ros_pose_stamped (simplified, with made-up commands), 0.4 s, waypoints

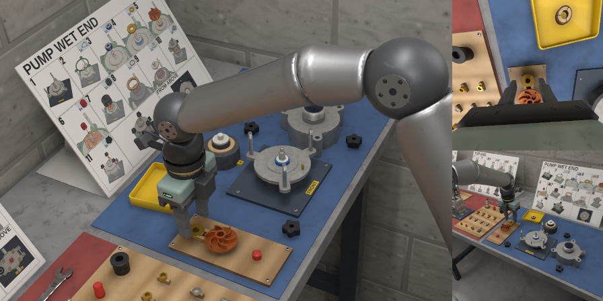R 578 -43 908, 0 0 -100, -1 -100 0, 46. Camera 71 607 1714, 43 -65 -62, -87 -49 -8
pose: {position: {x: 0.5785, y: -0.0432, z: 0.9076}, orientation: {x: -1.000, y: 0.004, z: -0.001, w: 0.000}}
gripper: {position: 0.0463}

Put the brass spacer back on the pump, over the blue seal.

pose: {position: {x: 0.5783, y: -0.0430, z: 0.8909}, orientation: {x: -1.000, y: 0.004, z: -0.001, w: 0.001}}
